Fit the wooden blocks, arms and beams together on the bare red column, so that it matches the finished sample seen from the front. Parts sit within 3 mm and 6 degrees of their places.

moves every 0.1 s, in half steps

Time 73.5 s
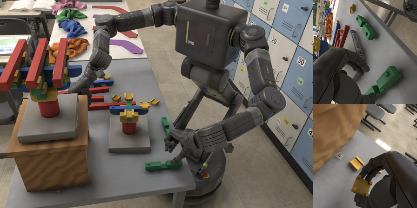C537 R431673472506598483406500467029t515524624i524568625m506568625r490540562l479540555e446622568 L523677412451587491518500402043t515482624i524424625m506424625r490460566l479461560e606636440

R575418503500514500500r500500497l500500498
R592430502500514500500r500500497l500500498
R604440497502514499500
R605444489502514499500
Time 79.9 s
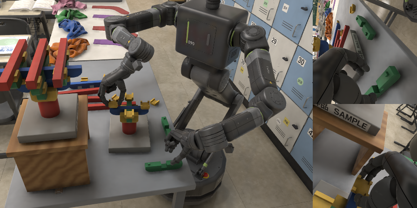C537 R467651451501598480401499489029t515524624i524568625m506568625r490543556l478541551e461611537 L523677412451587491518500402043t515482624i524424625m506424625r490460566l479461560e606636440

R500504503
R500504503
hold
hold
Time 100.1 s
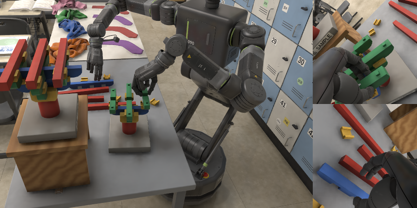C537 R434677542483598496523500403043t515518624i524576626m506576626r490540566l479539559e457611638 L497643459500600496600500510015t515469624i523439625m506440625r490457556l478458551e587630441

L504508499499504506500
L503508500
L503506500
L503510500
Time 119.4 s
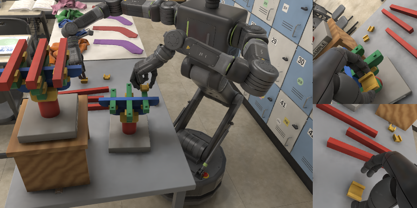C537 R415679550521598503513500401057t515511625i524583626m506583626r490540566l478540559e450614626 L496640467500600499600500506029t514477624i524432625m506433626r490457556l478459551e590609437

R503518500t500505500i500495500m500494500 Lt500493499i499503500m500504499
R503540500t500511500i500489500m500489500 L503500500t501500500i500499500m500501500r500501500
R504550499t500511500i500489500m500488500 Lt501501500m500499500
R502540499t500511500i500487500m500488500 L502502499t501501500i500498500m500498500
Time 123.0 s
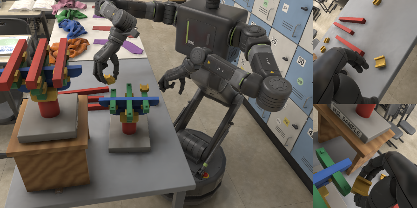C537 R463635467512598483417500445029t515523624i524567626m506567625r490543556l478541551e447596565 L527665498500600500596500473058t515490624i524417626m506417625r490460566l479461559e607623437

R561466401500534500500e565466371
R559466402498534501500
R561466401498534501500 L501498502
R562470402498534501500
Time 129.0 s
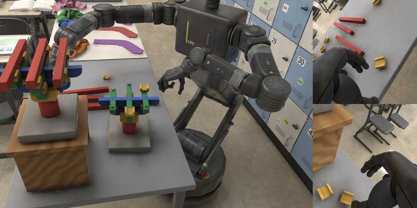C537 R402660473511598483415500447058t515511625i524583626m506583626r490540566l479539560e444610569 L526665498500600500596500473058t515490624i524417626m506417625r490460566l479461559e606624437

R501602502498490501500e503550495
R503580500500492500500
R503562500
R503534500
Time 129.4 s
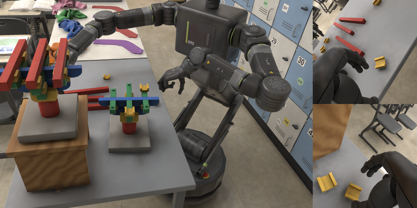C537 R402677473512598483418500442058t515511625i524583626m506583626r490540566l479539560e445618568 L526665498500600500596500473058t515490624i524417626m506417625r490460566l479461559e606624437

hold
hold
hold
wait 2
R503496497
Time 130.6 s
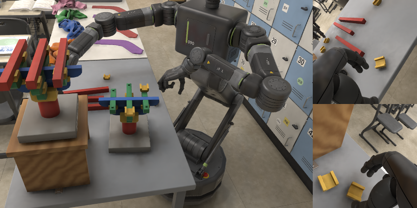C537 R402679473512598483418500443058t515511625i524583626m506583626r490540566l479539560e445619568 L526665498500600500596500473058t515490624i524417626m506417625r490460566l479461559e606624437

R503540500t500511500i500489500m500488500
R503550500t500511500i500489500m500487500
R503540500t500511500i500487500m500488500
R503522500t500509500i500493500
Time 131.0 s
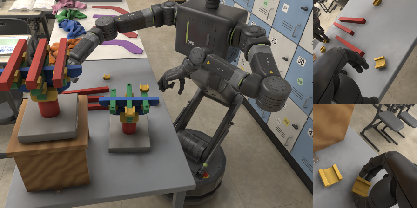C537 R402688473512598483418500442032t515522625i524570626m506569626r490540566l479539560e446624566 L526665498500600500596500473058t515490624i524417626m506417625r490460566l479461559e606624437

R501504502t500503499i500494499m500496499
R501478502t500503499i499498499l500500499
R501458502t501508498i499495499m500495498r500501498l500500498
R501428502500504500500t501515496i499494498m500494497r500500497l500500497e492462509
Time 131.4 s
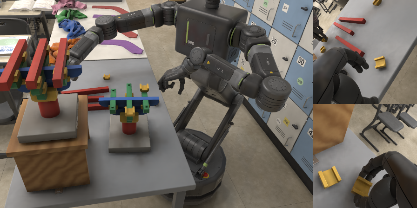C537 R402685473512598483418500443031t515522624i524568626m506568626r490540566l479539559e446623567 L526665498500600500596500473058t515490624i524417626m506417625r490460566l479461559e606624437

R503410503500510500500r500500497e490452510
R506390501500514500500t501515496i499492498m500492497r500500497l501500497e492444509
R511382501500514500500t501515497r500500497e493444504
R530376496500516500500r500500497l501501498
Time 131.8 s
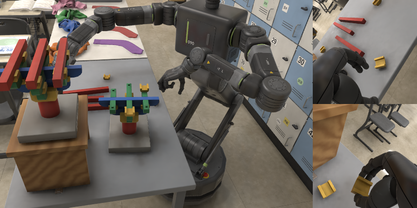C537 R403663473511598482413500450029t515523624i524568625m507567625r490540561l479539555e444613569 L526665498500600500596500473058t515490624i524417626m506417625r490460566l479461559e606624437

R553386492500516500500t501514497m499492498r500500497l500500498
R581406488500516500500
R601428487500516500500t501515497r500501497l500500498
R617446484502516499500e507464484
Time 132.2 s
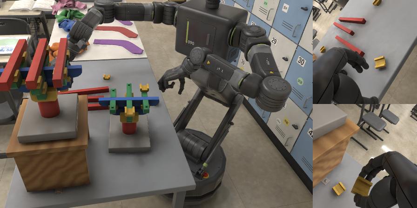C537 R418646470508598480408500460029t515523624i524567625m506567625r491540558l479540553e444604570 L526665498500600500596500473058t515490624i524417626m506417625r490460566l479461559e606624437

R622456482502516499500e511464473
R624460478502514499500r499501499l500501499e517464458
R624460470500514500500
R616458458500516500500
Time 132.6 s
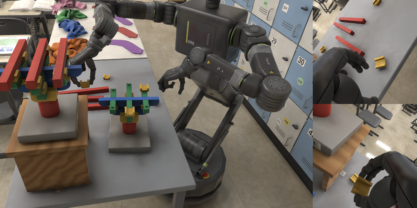C537 R441639466506598479405499470029t515523624i524567625m506567625r490541557l479541552e447597563 L526665498500600500596500473058t515490624i524417626m506417625r490460566l479461559e606624437

R609458444502516499500r500501499l500501499
R596454428502516499500
R586452416502514499500e571470394
R577462411500516500500e584472391
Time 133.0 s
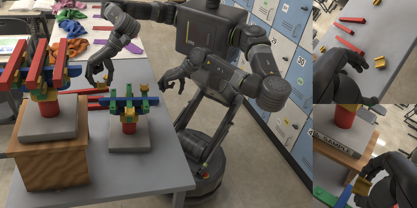C537 R459630451505598480402500480029t515523624i524567625m506567625r490542556l478541551e457593545 L526665498500600500596500473058t515490624i524417626m506417625r490460566l479461559e606624437

R568476410500514500500e591482396
R555510428500514500500
R538538448498512501500
R518548475498508501500
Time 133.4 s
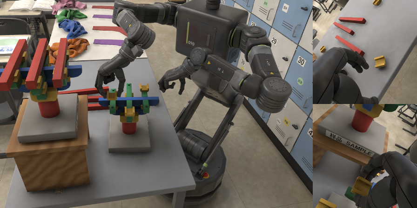C537 R469633438502598480401500489029t515523624i524567625m506567625r490542556l478542551e472592529 L527665498500600500596500473058t515490624i524417626m506417625r490460566l479461559e606624436

R506544492498504501500
R500524503
R501510504
hold
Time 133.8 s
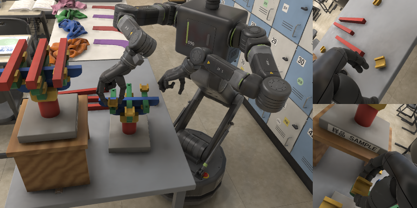C537 R469638437502598479401500490029t515523624i524567625m506567625r490542556l478542551e473595527 L526665498500600500596500473058t515490624i524417626m506417625r490460566l479461559e606624436

hold
R500498503
hold
R497500505
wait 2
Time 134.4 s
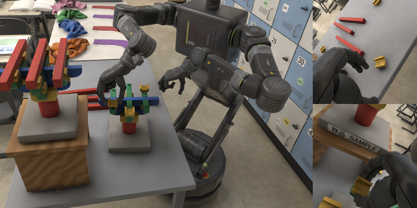C537 R469638438502598479401500490029t515523624i524567625m506567625r490542556l478542551e473596527 L527665498500600500596500473058t515490624i524417626m506417625r490460566l479461559e606624436

hold
R498500501500496500500
R498502501500494500500
R497504503500494500500
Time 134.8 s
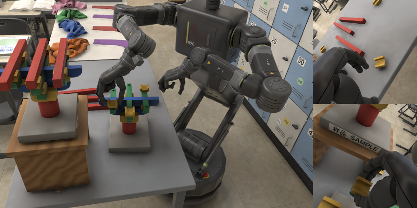C537 R469639437502598480401500487029t515523624i524567625m506567625r490542556l478541551e472596527 L527665498500600500596500473058t515490624i524417626m506417625r490460566l479461559e606624436

R500504503
R500506503
R500506503
R500504503
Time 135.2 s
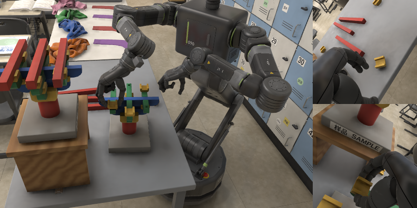C537 R468641437502598480401500487029t515523624i524567625m506567625r490542556l478541551e472597528 L527665498500600500596500473058t515490624i524417626m506417625r490460566l479461559e606624436

hold
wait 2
R500500503t500508498i500496499m500496499
Rt500499500i500499500m500499500
R500502503i500501500m500501500
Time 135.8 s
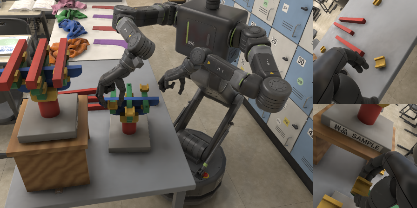C537 R468641437502598480401500487031t515522624i524568625m506567626r490542556l478542551e472597528 L527665498500600500596500473058t515490624i524417626m506417625r490460566l479461559e606624436

Rt500499500i500502500m500502500
Rt500499500i500503500m500503500
R499494506t500498500i500503500m500503500
R498482510t500492500i500509500m500510500r500500503l500499501
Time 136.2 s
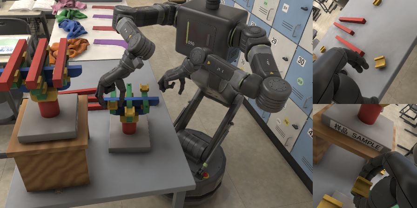C537 R468641437502598480401500487034t515520624i524570625m506570626r490542556l478542551e472597528 L527665498500600500596500473058t515490624i524417626m506417625r490460566l479461559e606624436

R496470517t500489500i500513500m500513500r500499504l501498505
R492472538500492500500t500492500r500497505l500499504e468480534
R487484563502484499500i500506500r500499506l500499503e445482559
R482502588503474500500l500500502
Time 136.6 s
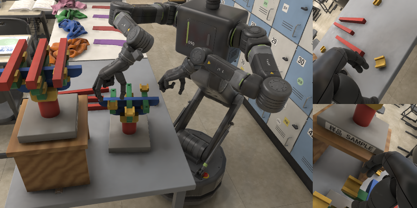C537 R467637444503598480402500482057t515511624i524583626m506583626r490540562l478540555e466594534 L527665498500600500596500473058t515490624i524417626m506417625r490460566l479461559e606624437

R478518602506468501500r500501503
R477528610506462501500r500500502l501500502
R478532612506460501500
R478534612506460501500l500500502e442516621
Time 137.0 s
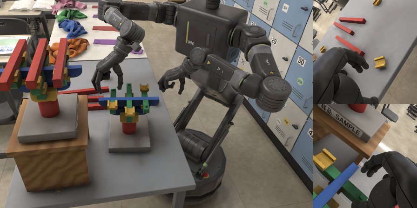C537 R463642464507598484408500460058t515510624i524583626m506583626r490540565l479540557e451597554 L526665498500600500596500473058t515490624i524417626m506417625r490460566l479461559e606624437

R478534612507460502500r500500501
R477534613505462503500
R479534613505462503500
R479534613505460503500l501499501
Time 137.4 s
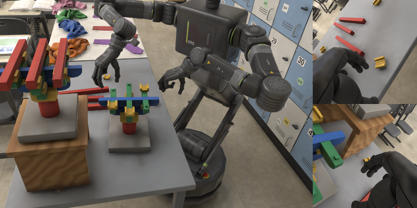C537 R458649485508599489422499438058t515510624i524583626m506583626r490540566l478540559e443601579 L526665498500600500596500473058t515490624i524417626m506417625r490460566l479461559e606624437

R478534612505460503500
R478534612504460502500
R478534612504462502500
R479534613504462505500
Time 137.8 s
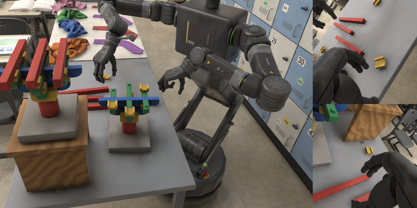C537 R454656507508600494441500419058t515510624i524583626m506583626r490540566l479539560e443606606 L526665498500600500596500473058t515490624i524417626m506417625r490460566l479461559e606624437

R481534612504462505500
R481534612504460505500
R480534610502460506500
R480534610502460506500
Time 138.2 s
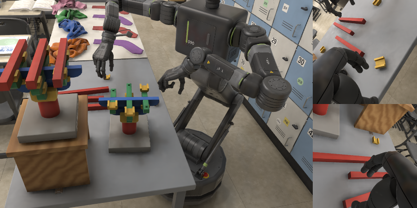C537 R450663528505600498463500407058t515510624i524583626m506583626r490540566l479539560e452609630 L526665498500600500596500473058t515490624i524417626m506417625r490460566l479461559e606624437

R480534610502460506500
R478534609501460504500
R479536606501462504500e564504574
R483538595501464504500e554508556
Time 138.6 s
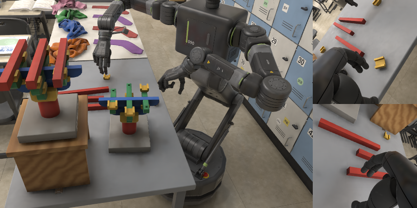C537 R445670549503600499488499401058t515510624i524583626m506583626r490540566l479539560e465610648 L526665498500600500596500473058t515490624i524417626m506417625r490460566l479461559e606624437

R487542578502468506500
R491544555501478504500
R494542534501488502500
R499528514501494502500
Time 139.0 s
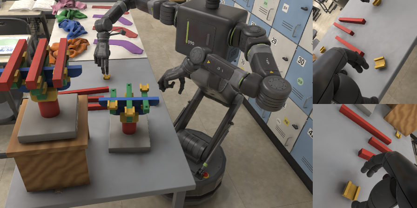C537 R443677561500600499503499400058t515510624i524583626m506583626r490540566l479539560e471610653 L526665498500600500596500473058t515490624i524417626m506417625r490460566l479461559e606624437

hold
hold
hold
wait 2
R500498497
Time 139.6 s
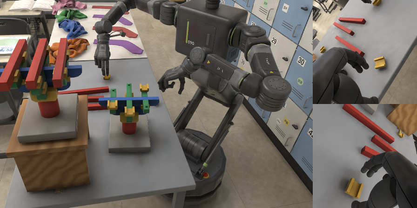C537 R443680562500600500505500400058t515510624i524583626m506583626r490540566l479539560e471610653 L526665498500600500596500473058t515490624i524417626m506417625r490460566l479461559e606624437

R501498494
hold
R502498496
hold
hold
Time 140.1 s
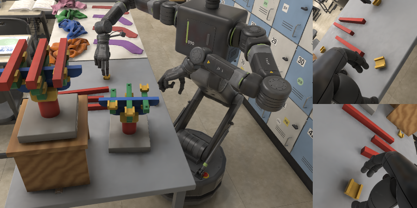C537 R443680561500600500505500400058t515510624i524583626m506583626r490540566l479539560e471610653 L526665498500600500596500473058t515490624i524417626m506417625r490460566l479461559e606624436

R502520499t500505500i500496500m500495500
R503540497t500510500i500490500m500489500
R503550497t500512500i500488500m500487500
R500540497t500511500i500488500m500487500
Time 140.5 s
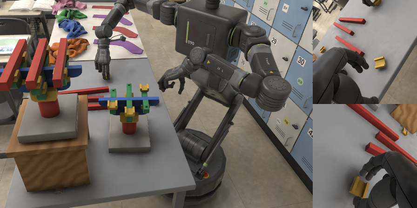C537 R443686561500600500505500400041t515518624i524575626m506574626r490540566l479539560e469610651 L526665498500600500596500473058t515490624i524417626m506417625r490460566l479461559e606624436

R500524497t500510500i500494500m500494500
R502506499t500503500i500494500m500496500
R505482496i500498499m500497498
R507464489t501507498i499495499m500494498r500500498l500501498
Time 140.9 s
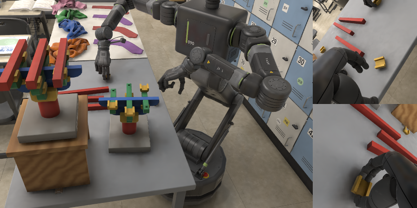C537 R444687561500600500505500400031t515522625i524568626m506568626r490540566l479539560e468610650 L526665498500600500596500473058t515490624i524417626m506417625r490460566l479461559e606624436

R513448471t502514496i499494498m500493497r500500497l501500497
R519440453500498500500t502515496
R529436432t501516496i499493498m500492497r500500497l501500497
R535436417t501515497r500500497
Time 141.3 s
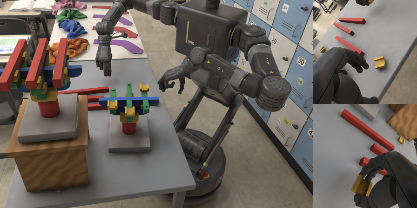C537 R447678554500600500506500400029t515523624i524568625m507567625r490540563l480539557e466610648 L526665498500600500596500473058t515490624i524417626m506417625r490460566l479461559e606624437

R542436406l500500498
R542440403m499492498r500500497l500500498
R543442402500498500500
R543440402r500500497l500501498e443484415
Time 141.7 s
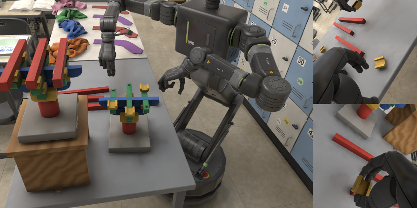C537 R455665533500600500506500400029t515523624i523568625m506567626r490540560l479539554e456610636 L526665498500600500596500473058t515490624i524417626m506417625r490460566l479461559e606624437

R543440402e448476408
R543438402e452470402
R543442402500498500500t500515496r499501498l500501499e459470397
R545440403
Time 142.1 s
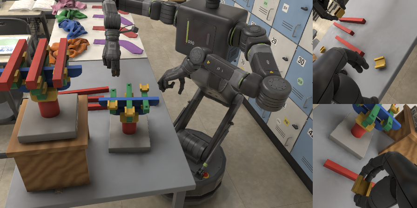C537 R463654514500600500507500400029t515523624i523568625m506567626r490540557l479541552e446605617 L526665498500600500596500473058t515490624i524417626m506417625r490460566l479461559e606624437

R543440405
R545442403t501515497r500502499l500501499
R543440405497498500500e492462390
R545440403
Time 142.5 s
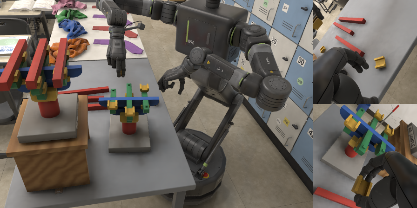C537 R471643496500600500508500400029t515523624i523568625m506567626r490542556l478542551e443599596 L526665498500600500596500473058t515490624i524417626m506417625r490460566l479461559e606623437

R542444406
R540452410
R537468420500498500500
R533488434e514484426
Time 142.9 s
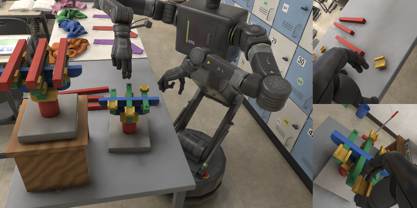C537 R479635479501600500509500400029t515523624i523568625m506567626r490542556l478542551e444593577 L526665498500600500596500473058t515490624i524417626m506417625r490460566l479461559e606623437

R522512458
R509524480
R502520496
hold
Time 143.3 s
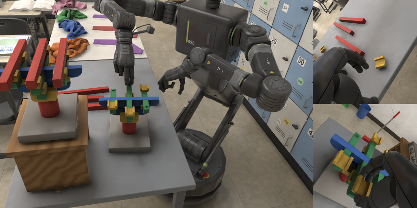C537 R480639474500600500509500400029t515523624i523568625m506567626r490542556l478542551e446593570 L526665498500600500596500473058t515490624i524417626m506417625r490460566l479461559e606623437

hold
hold
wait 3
R501498504
R502498506
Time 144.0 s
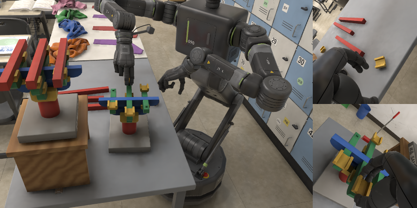C537 R480639474500600500509500400029t515523624i523568625m506567626r490542556l478542551e446593570 L526665498500600500596500473058t515490624i524417626m506417625r490460566l479461559e606623437

hold
hold
hold
R500500500500496503500
R500504500499492506500
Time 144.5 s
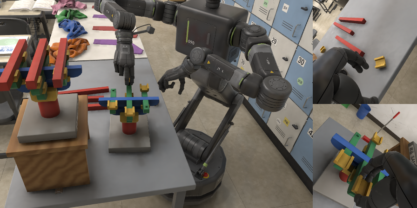C537 R480639475500600500510500400029t515523624i523568625m506567626r490542556l478542551e445593571 L526665498500600500596500473058t515490624i524417626m506417625r490460566l479461559e606623437

R503506500
R503506500
R501506502498500501500
R501508502
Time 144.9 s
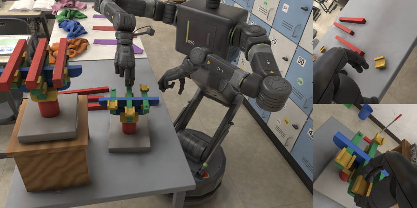C537 R480641475498600500513500401029t515523624i523568625m506567626r490542556l478542551e445594570 L526665498500600500596500473058t515490624i524417626m506417625r490460566l479461559e606623437

hold
hold
R501498502
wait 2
R501500502t500508499i500497500m500496499
Rt500499500i500499500m500499500
